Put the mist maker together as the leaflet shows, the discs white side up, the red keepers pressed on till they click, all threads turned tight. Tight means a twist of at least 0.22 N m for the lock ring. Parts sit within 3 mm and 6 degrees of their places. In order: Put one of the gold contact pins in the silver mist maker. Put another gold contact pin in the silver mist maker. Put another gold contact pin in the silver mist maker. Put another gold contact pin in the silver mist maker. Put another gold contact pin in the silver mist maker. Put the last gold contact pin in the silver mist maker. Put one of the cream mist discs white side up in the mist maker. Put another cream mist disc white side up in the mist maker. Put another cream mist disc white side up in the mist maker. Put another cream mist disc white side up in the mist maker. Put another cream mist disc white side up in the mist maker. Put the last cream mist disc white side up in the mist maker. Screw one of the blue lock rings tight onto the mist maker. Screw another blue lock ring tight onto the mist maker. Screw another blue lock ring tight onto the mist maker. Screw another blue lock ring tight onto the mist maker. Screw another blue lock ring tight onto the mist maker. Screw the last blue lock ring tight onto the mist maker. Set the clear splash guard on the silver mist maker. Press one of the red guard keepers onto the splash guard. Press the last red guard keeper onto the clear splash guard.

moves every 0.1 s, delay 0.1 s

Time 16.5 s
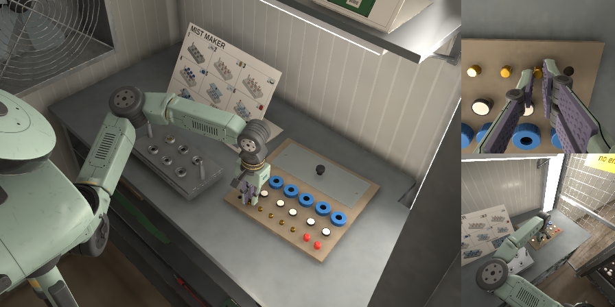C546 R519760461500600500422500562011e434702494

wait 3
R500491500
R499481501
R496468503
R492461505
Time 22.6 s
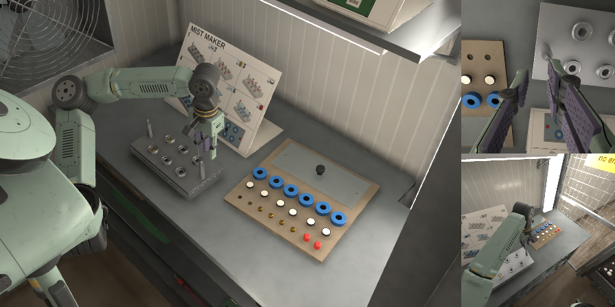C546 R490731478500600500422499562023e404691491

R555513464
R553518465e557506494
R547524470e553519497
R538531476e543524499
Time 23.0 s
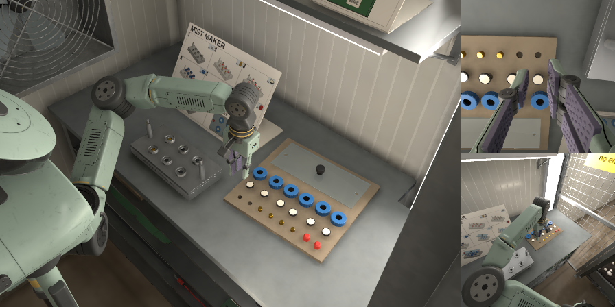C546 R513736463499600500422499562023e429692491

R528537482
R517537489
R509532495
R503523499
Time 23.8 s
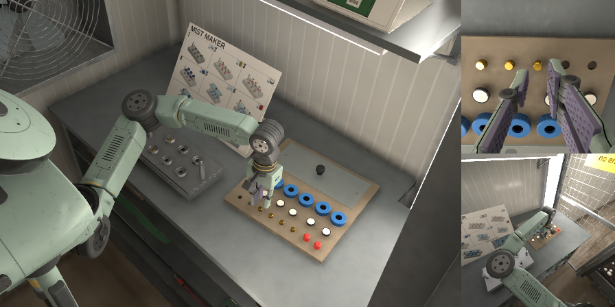C546 R526755455500600500422500562023e444703491

R500505500
R500509499
R500510499
R500508500
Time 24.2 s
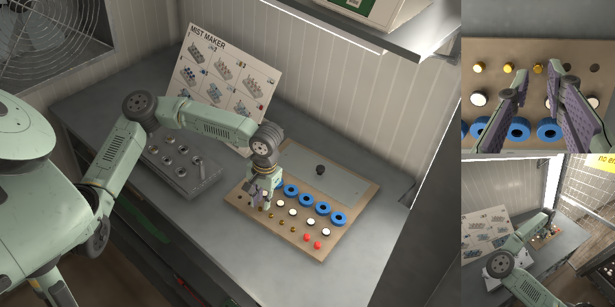C546 R526758455500600500422500562023e444704491

R500506500
R500505500
R500503500
hold
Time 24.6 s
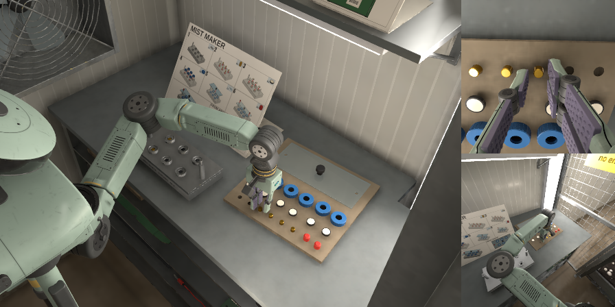C546 R526760455500600500422500562023e444706492

hold
R500500500500500500485
hold
hold
hold
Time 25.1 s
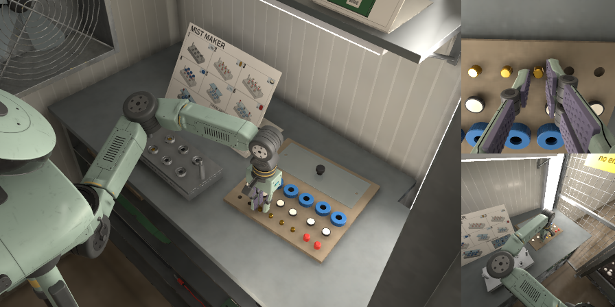C546 R526760455500600500422500562016e444706492

hold
hold
R500500500500500500496
R500500500500500500504
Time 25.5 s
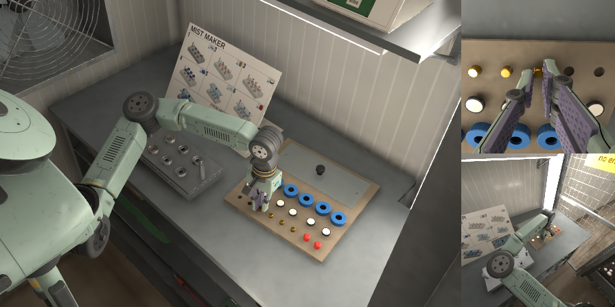C546 R526760455500600500422500562011e444706492

hold
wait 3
R500492500
R499482501
R496470504
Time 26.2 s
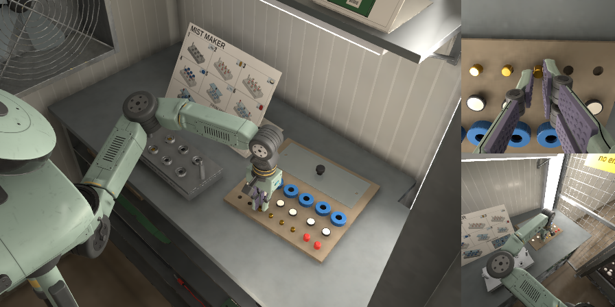C546 R526758455500600500422500562011e444705492

R492462508
R486460514
R479462519
R472468526
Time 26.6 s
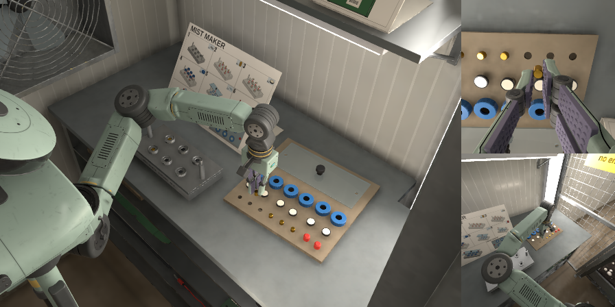C546 R522743459501600500422500562011e440699491

R467473531
R462480535
R461486536
R459491538
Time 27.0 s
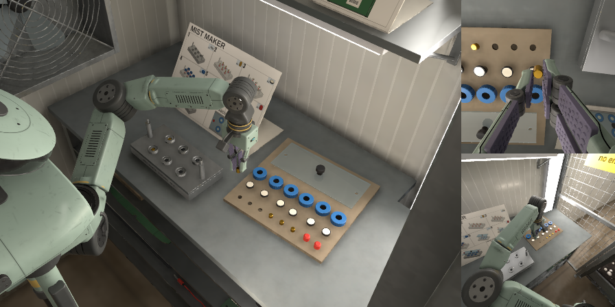C546 R508733472501600500422500562011e426697493

R459495538e458504504
R459498538e458506502
R460500537500500501500e461508501
R459503538e458503497
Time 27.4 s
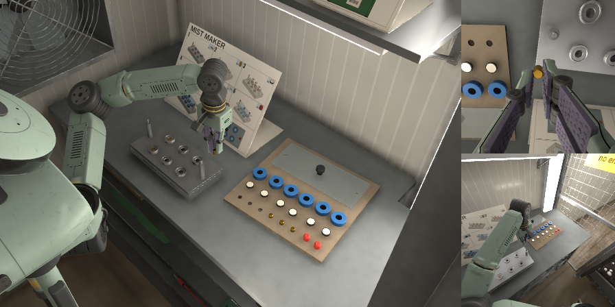C546 R491731487501600500422500562011e408699495

R460506538e458497492
R462511536e461503493
R463518535e465513496
R470526527e472514497
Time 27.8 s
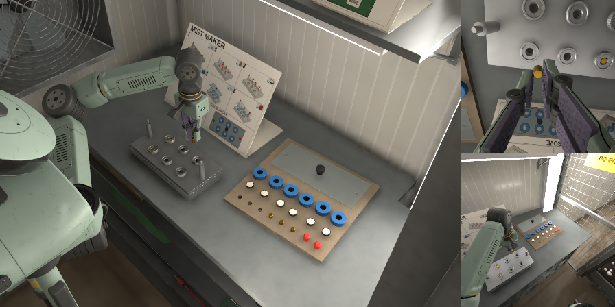C546 R474734502500600500422500562011e391700493

R479531519e476504493
R489528510e485499494
R496521505
R499512501
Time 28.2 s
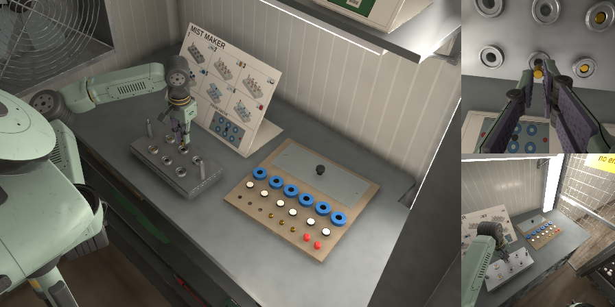C546 R467745509500600500422500562011e381703491

R500505500
hold
hold
R500500500
R500502499
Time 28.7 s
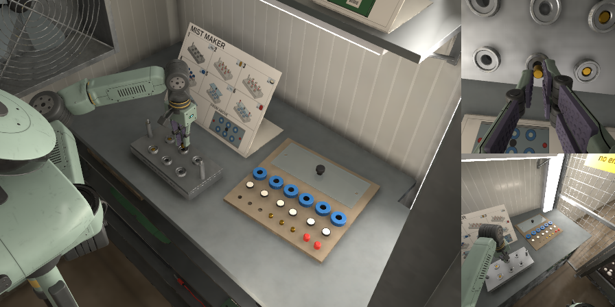C546 R467748509500600500422500562011e380705491

R500504499
R500505500
R500506500
R499506500
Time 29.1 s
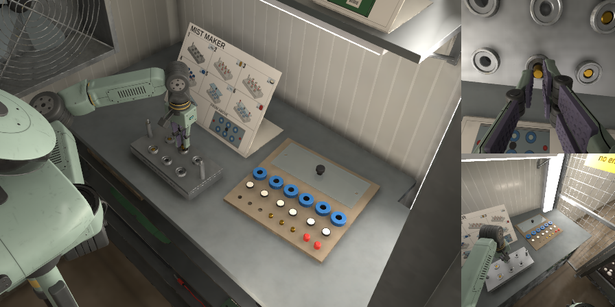C546 R467749509500600500422500562011e380705491

R499506500
hold
hold
R500500500
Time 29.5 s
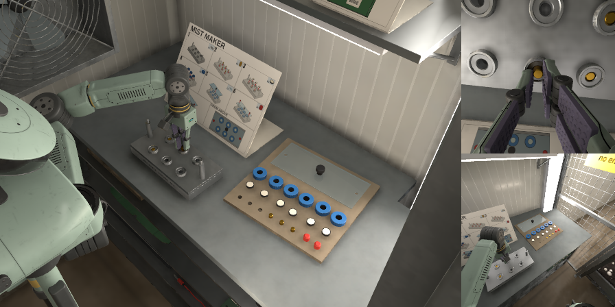C546 R466751509500600500422500562011e379706492

hold
R500500500500500500510
R500500500500500500509
hold
hold
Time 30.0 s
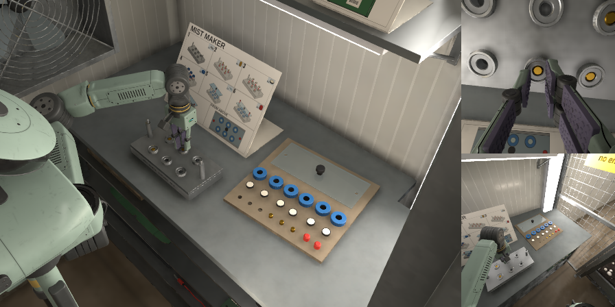C546 R466751509500600500422500562020e379706492

R500499500
R501491499
R502481498
R508471493
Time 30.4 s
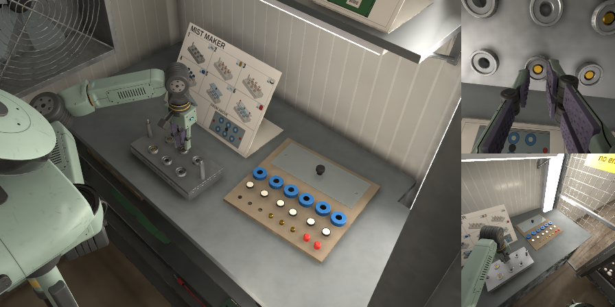C546 R467749509500600500422500562020e379706491

R516465486
R527467476
R535473468500500500503
R540482464
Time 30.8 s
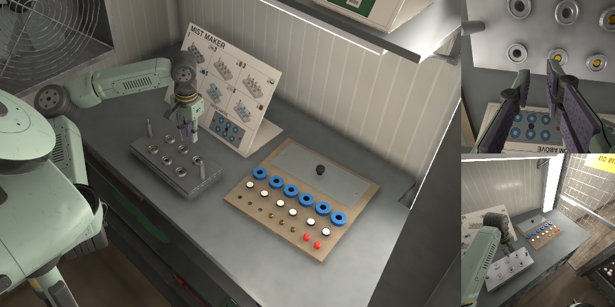C546 R475736502500600500422500562020e386699491

R542488462e539482500
R542493461e540484498
R543496461e542489499
R544499460e548503503
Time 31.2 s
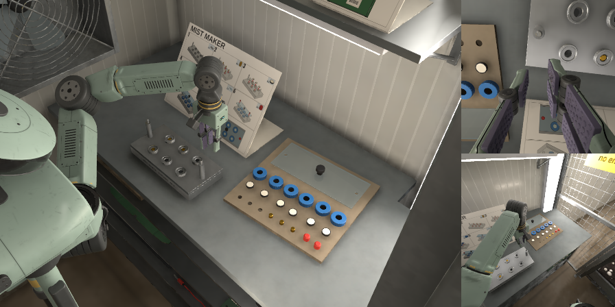C546 R492731486500600500422499562023e402691491

R544501461e550506502
R543504461
R543506460
R543511461
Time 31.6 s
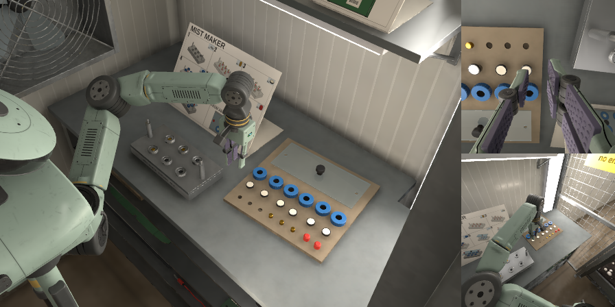C546 R510732470499600500422499562023e422692491

R542515462e550513493
R538522466e546519494
R534528469
R527536476
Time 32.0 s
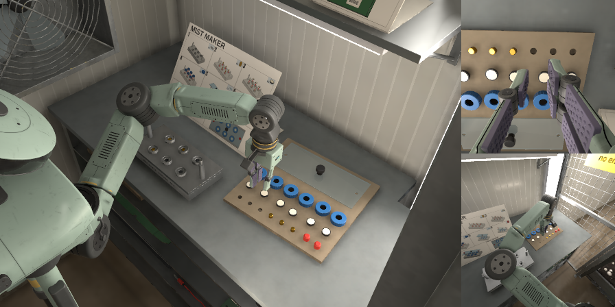C546 R527739455499600500422499562023e442695488

R518538484
R509534492
R503525497
R500513500
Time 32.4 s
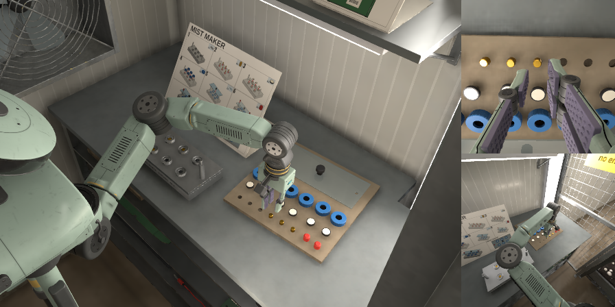C546 R533753449500600500422500562023e452701486

hold
hold
R500500500
hold
R500504500
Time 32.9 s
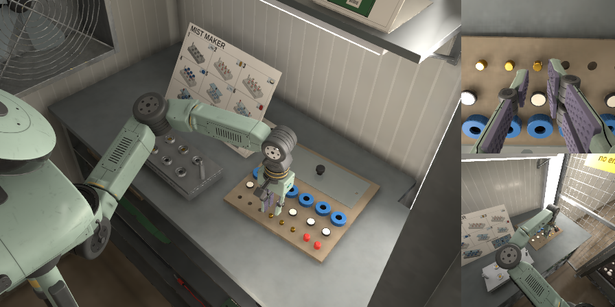C546 R533755449500600500422500562023e452703487

R500508500
R500510500
R500509500
R500507500
